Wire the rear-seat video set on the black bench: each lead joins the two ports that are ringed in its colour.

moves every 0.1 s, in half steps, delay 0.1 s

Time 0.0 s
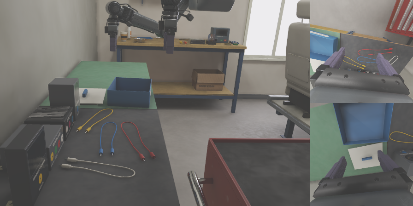C520 R444560632500600500507500400094e516534679 L515546541500600500507500400094e565447496

hold
R500496500 L500496500
R500482500e500482500 L500482500e500482500
R500466500e500464500 L500466500e500466500
R499452499e500456500 L499454499e500454500
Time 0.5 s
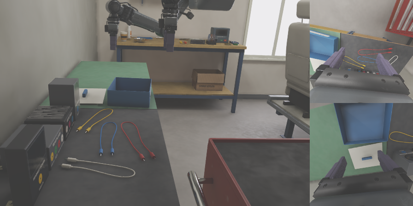C520 R445557632500600500507500400094e515533679 L516542541500600500507500400094e565446497

R500450500e497456500 L500450500e501450501
R500452500e499458499 L500452500e501452501
R500458500e500460500 L500458500e501458501
R500460500e500460500 L501460501e500460500
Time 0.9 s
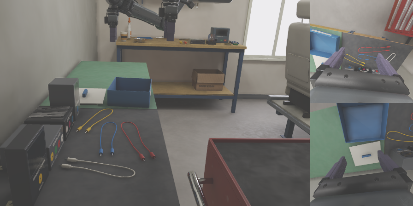C520 R444547632500600500507500400094e515523679 L515532541500600500507500400094e565435497

R500460500e500460500 L500462500e500460500
R500466500e501462501 L501468499e499466499
R500480500e504468502 L501478499e497478497
L500492500
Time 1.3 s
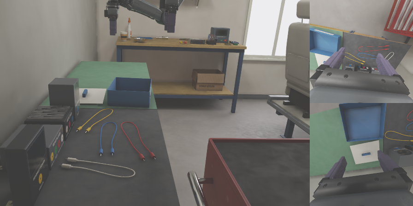C520 R444539632500600500507500400094e515514679 L516524541500600500507500400094e565426497

hold
hold
hold
hold
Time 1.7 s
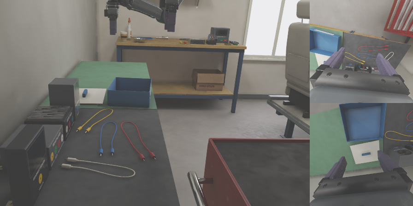C520 R444539632500600500507500400094e516512679 L516524541500600500507500400094e565426496

B501502499
B505508495
B510517490
B516527485
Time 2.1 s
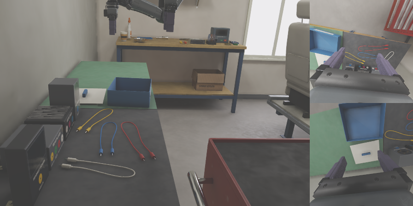C520 R443539631500600500506500400094e515512678 L513524540500600500506500400094e564426495

B522536480
B527543475
B530548472
B533552470
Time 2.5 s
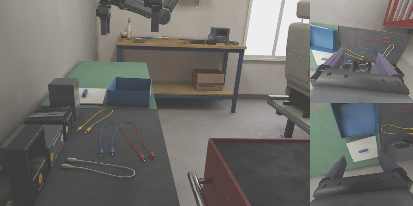C520 R434538622500600500499500400094e509512666 L498524527500600500500500400094e547426481

B534555469
B535556468
B534554468
B533551470
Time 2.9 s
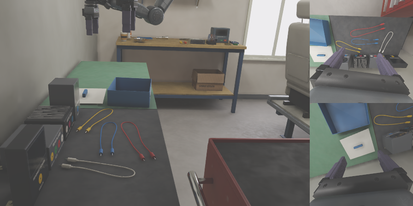C520 R418538611500600500490500401094e498512648 L473524509500600500490500400094e518426459

B530546473
B525541476
B520534480
B515525485
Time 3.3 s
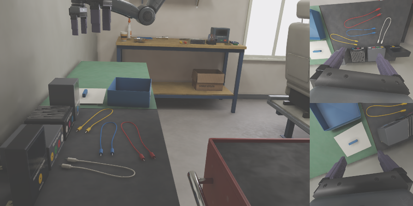C520 R405538603500600500482500402094e487512632 L451524497500600500482500402094e491426443

B511514491
hold
hold
hold
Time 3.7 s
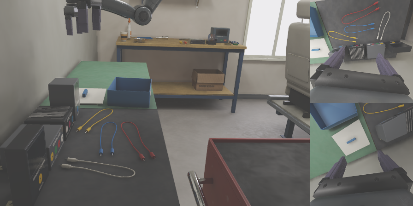C520 R401538601500600500480500402094e482512627 L444524495500600500480500402094e480426438

hold
hold
hold
E507504
E526516
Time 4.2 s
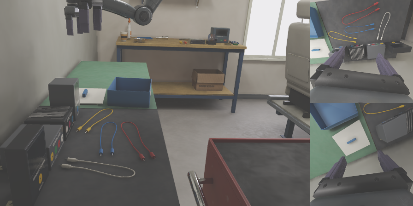C520 R401538601500600500480500402094e483512628 L445524495500600500480500402094e481426438

E550530
E562538
E552531
hold
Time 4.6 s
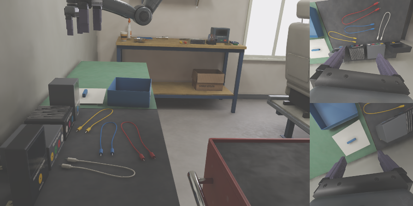C520 R401538601500600500480500402094e482512628 L445524495500600500480500402094e481426438

hold
hold
hold
hold
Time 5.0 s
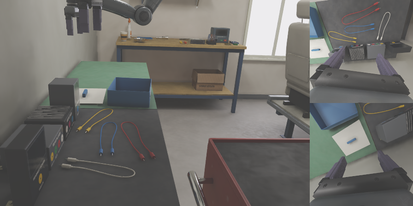C520 R401538601500600500480500402094e482512628 L445524495500600500480500402094e480426438

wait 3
L499504499500504500500
L496510498500508503500
L493514498501512504500e504514496
L490520498501518507500e506520495
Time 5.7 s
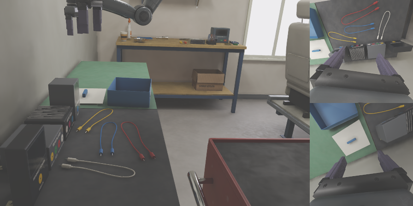C520 R401538601500600500480500402094e482512628 L445525495500600500477500403094e480426438

L490526498501522507500e506524495
L489532497500528508500e504528496
L487536498498532510500e506532495
L487542498497536511500e506538495
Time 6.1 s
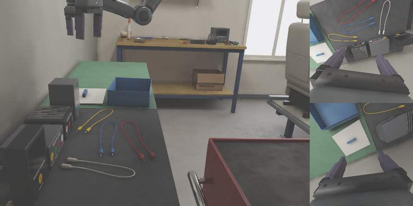C520 R401538601500600500480500402094e483512628 L442530494494600501461499408094e482431437

L489546497494542511500
L489548500491546511500
L492554500488548511500
L494556500484550509500
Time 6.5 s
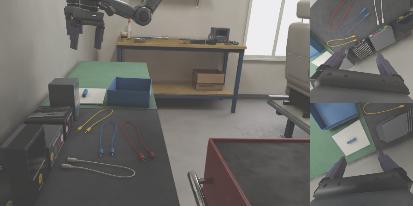C520 R401538601500600500480500402094e482512628 L440540494486599500435491425094e482440436

L497556500481554509500
L500554503480556508500e493546507
L503552503476558506500e484540509
L500554503470564506500e481548512
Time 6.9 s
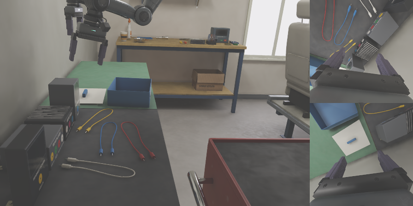C520 R401538601500600500480500402094e482512628 L439553494479598494412479457094e481451436

L508552503469562501500e481548515
L513546502469560499500e481540515
L507538502467558500500e479536516
L507534499468556497500e478532517
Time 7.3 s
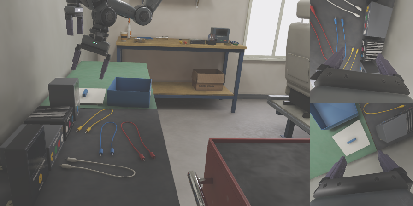C520 R401538601500600500480500402094e482512628 L440564494472595484404473507094e477461440

L507530499468552497500e478528517
L506524497468548497500e479526516
L506520497469544496500e482524516
L504516496473538495500e482516513
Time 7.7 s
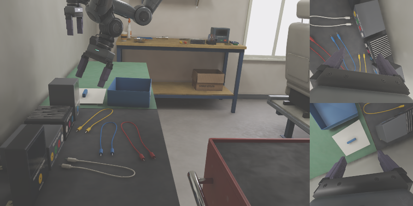C520 R401538601500600500480500402094e482512628 L441570494465590473415482550094e472467443

L502510496478532496500e484510512
L500506497479528498500
L500506497485520498500
L503504497490512498500
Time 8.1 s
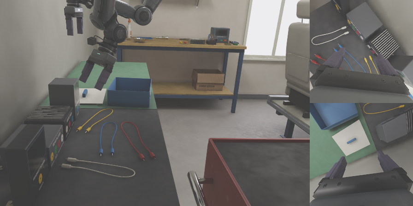C520 R401538601500600500480500402094e482512628 L442573493460585467431496573094e469471446

L501502499494508500500
L500500500
hold
hold
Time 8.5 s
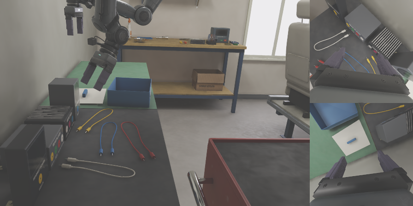C520 R401538601500600500480500402094e482512628 L442573493458584465436500577094e467470447

hold
L500510497499504499496
L500516489499508499486
L501518480500510500500e479458495
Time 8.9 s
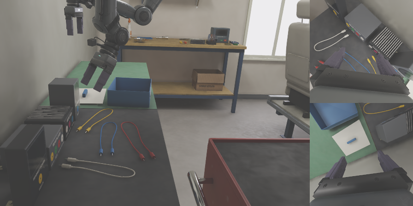C520 R401538601500600500480500402094e482512628 L442575493458584466438501578094e467470447

L501520475501512499500e485464498
L501522475500514500500e489478500
L500526473500518500500e491490502
L500540459500526500500e500502500
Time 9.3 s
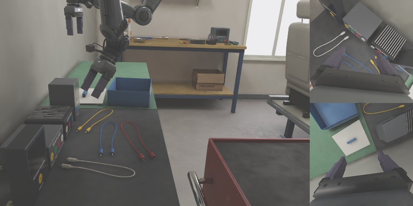C520 R401538601500600500480500402094e482512628 L442579487455584470446501584094e463463447

L498552445501534501500e517510492
L500558438501538501471e530518489
L501560436501540501460e533520489
L500560438500540500473e533524492
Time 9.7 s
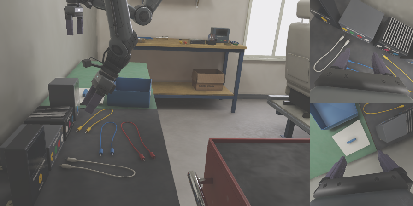C520 R401538601500600500480500402094e482512628 L442591475449584483469500595058e466465446

L501560436500538500483e530526494
L503560438500536500500e527532500
L503558441500536500500e527536503
L501552448500534500500e522538507
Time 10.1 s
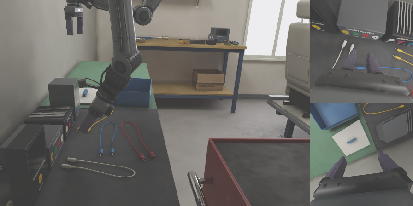C520 R401538601500600500480500402094e482512628 L442604461446584498498500600034e472471445

L500544456501528499500e517536509
L501530469501518499500e512526508
L501518480500510500500e510518505
L500508492500506500500
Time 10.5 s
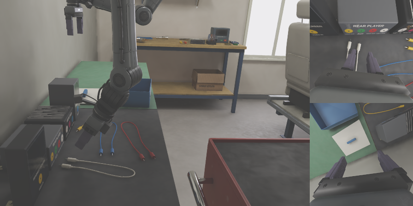C520 R401538601500600500480500402094e482512628 L442613453447584509516500599034e476479446

hold
hold
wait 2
L500500500500500500488
L496506498
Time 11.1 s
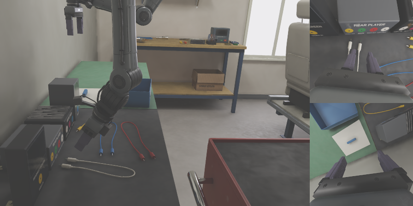C520 R401538601500600500480500402094e482512628 L442613452447584510518500598034e477480447

L490514498
L482524501
L476532500
L476536500
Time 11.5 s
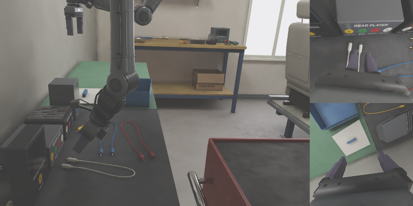C520 R401538601500600500480500402094e482512628 L439617452447584510518499598022e476483449

L479536501
L484532501
L490526501
L493516501
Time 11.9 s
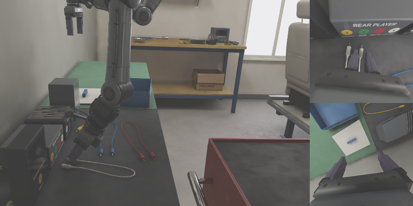C520 R401538601500600500480500402094e482512628 L435625452447584510518499598022e476491454

L497510500
L499506501
L500502500
L499500499499500501500
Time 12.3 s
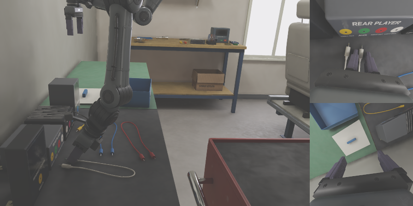C520 R401538601500600500480500402094e482512628 L434627452447584510518499598022e476494457

L499500499499500501478
L501500501
hold
hold
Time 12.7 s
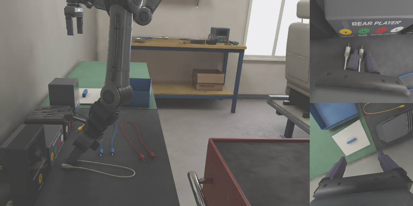C520 R401538601500600500480500402094e482512628 L434627452446584510518500598022e476494457

hold
hold
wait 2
L499492499
L499484501500498500500
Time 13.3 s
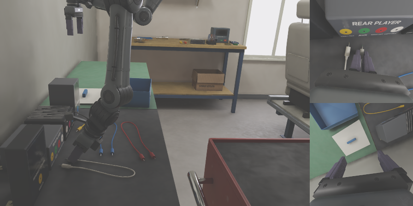C520 R401538601500600500480500402094e482512628 L434627452446584510518500598011e476494457

L498470507500496500500
L501458518500494500500
L499446531500494500500
L498442548501492499500
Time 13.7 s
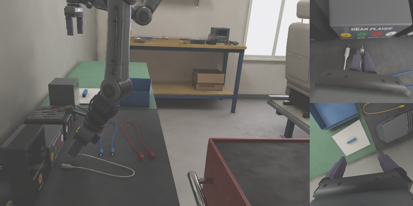C520 R401538601500600500480500402094e482512628 L434621454446584508515501599011e475487452

L499450566501492499500
L498464581500492500500e490478493
L498482589500490500500e483500508
L496498593500488500500
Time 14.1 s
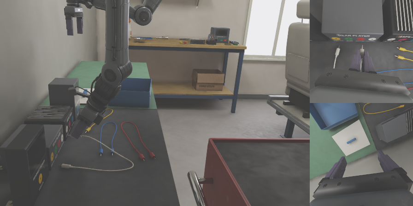C520 R401538601500600500480500402094e482512628 L434610468446584505509500600011e473477447

L496508593500488500500
L496512590500488500500
L490518572501488501500
L484524553500490500500
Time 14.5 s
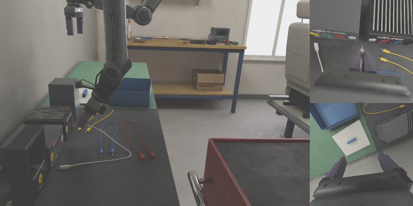C520 R401538601500600500480500402094e482512628 L433610488446584500500501600011e470483452

L480528529500492500500
L480528513500494500500
L486522502
L490514501500498500500
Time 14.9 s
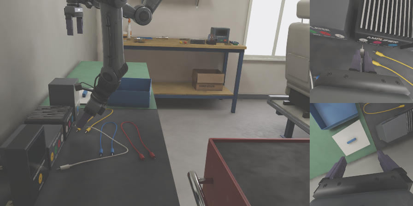C520 R401538601500600500480500402094e482512628 L429616495446584496494500600011e467490458

L494506497
hold
hold
L500500500
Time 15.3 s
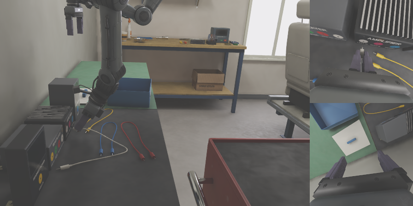C520 R401538601500600500480500402094e482512628 L428618495446584496493500600011e467492460

hold
L496500501
L492500500
L486500499
L483500499
